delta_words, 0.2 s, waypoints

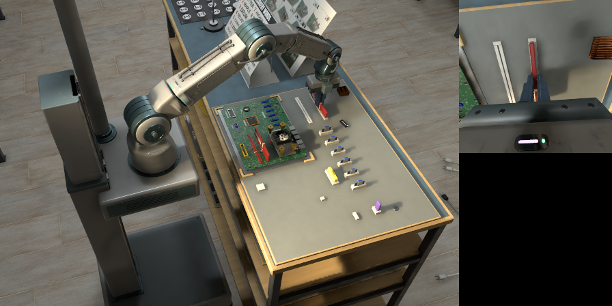R 323 1218 1319, 0 100 0, 95 0 30, 6. Base. Camera 1257, 0 75 66, 100 1 0

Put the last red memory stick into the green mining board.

R left 2 up 29 near 2 tipaway 0 close 6 B500500500
